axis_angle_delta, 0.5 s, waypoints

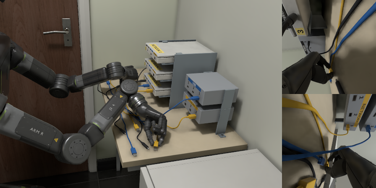R 608 -215 11, -21 -76 -62, 95 -32 7, 2, tips 13 35 124, 16 60 126, 6 43 70, -10 40 62, -21 39 56. L 631 321 11, -4 79 -61, -99 -11 -7, 2, tips 13 -34 125, 16 -58 127, 7 -44 67, -10 -40 59, -22 -40 54. Base. Camera 330 -893 576, 27 85 -46, 96 -28 4

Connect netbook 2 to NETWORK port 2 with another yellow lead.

right position: -0.1 0.0 1.6; rotation: 0.67 0.63 -0.40 0.2; gripper: 0.0; thumb: 0.1 0.6 -0.1; index: 0.1 -0.8 -0.2; middle: 0.0 0.1 -0.3; ring: 0.0 0.1 -0.3; little: 0.0 0.1 -0.3
left position: 0.0 0.1 1.6; rotation: -0.70 0.71 0.08 0.2; gripper: 0.0; thumb: 0.1 -0.7 -0.2; index: 0.1 0.8 -0.3; middle: 0.0 -0.1 -0.1; ring: 0.0 -0.2 -0.1; little: 0.1 0.0 0.0
base: 0.0 0.0 0.0
